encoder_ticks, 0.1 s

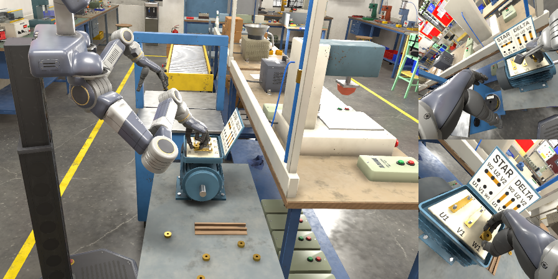R joints 42 58 -86 111 26 -91 66, 479 -127 994, -1 0 -100, 99 -12 -1, 22, tips 12 28 124, 23 66 125, 6 66 124, -10 42 56, -22 42 51. L joints -89 81 51 130 -85 -96 -35, 352 89 1182, 0 0 -100, -100 0 0, 96, tips 15 12 123, 21 -106 124, 4 -106 125, -13 -107 122, -28 -104 102. Torso joints 660. Base. Camera 10 -1350 1631, 36 83 -42, 93 -37 5
2528,2703,1073,3314,2349,1014,2799,22,12,28,124,23,66,125,6,66,124,-10,42,56,-22,42,51,1040,2974,2626,3526,1078,952,1644,96,15,12,123,21,-106,124,4,-106,125,-13,-107,122,-28,-104,102,660,0,0,2048

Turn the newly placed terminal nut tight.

2638,2747,1043,3308,2523,1230,2481,26,13,28,124,23,68,125,6,68,124,-10,42,56,-21,41,52,1041,2973,2628,3527,1080,952,1644,96,15,12,123,21,-106,124,4,-106,125,-13,-107,122,-28,-104,102,660,0,0,2048
